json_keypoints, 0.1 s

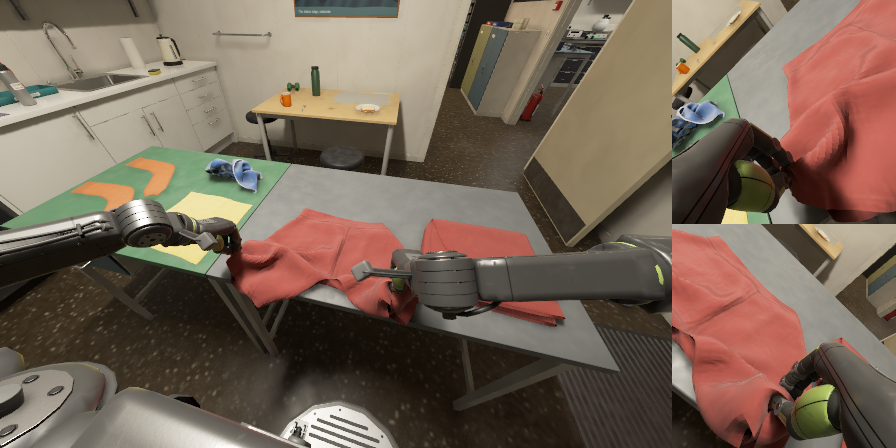R 386 -36 891, 0 1 -100, 99 14 0, 0, tips 18 47 121, 19 61 126, 4 57 125, -13 51 121, -28 53 109. L 384 379 873, 0 0 -100, -100 9 0, 0, tips 13 -52 119, 24 -59 127, 3 -55 125, -12 -49 122, -28 -51 110. Base. Head 15 44. Camera 101 23 1329, 70 19 -69, 26 -97 0
{"right": {"points": [385.4, -37.5, 1011.0, 375.7, -37.6, 890.9, 395.5, -34.7, 891.0], "thumb": [18.2, 46.7, 120.7], "index": [19.1, 60.8, 126.2], "middle": [4.2, 57.5, 125.3], "ring": [-13.0, 50.9, 121.4], "little": [-27.7, 52.6, 109.1]}, "left": {"points": [384.0, 379.2, 993.1, 374.1, 380.1, 873.1, 394.0, 378.2, 873.1], "thumb": [13.5, -51.9, 119.1], "index": [23.9, -58.5, 126.7], "middle": [3.4, -54.8, 125.3], "ring": [-12.2, -49.1, 121.7], "little": [-27.6, -51.0, 109.6]}, "base": [0.0, 0.0, 0.000], "head": [0.262, 0.763]}

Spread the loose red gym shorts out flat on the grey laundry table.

{"right": {"points": [384.3, -37.2, 1001.4, 374.7, -37.2, 881.4, 394.5, -34.3, 881.5], "thumb": [20.8, 75.6, 102.5], "index": [19.9, 33.6, 114.0], "middle": [4.3, 45.9, 119.6], "ring": [-13.0, 50.8, 121.4], "little": [-27.6, 53.0, 109.1]}, "left": {"points": [382.8, 383.8, 979.0, 373.1, 384.7, 859.0, 393.0, 382.9, 859.0], "thumb": [20.3, -77.3, 102.6], "index": [19.0, -31.7, 114.4], "middle": [4.7, -43.4, 119.7], "little": [-27.5, -51.0, 109.6]}}
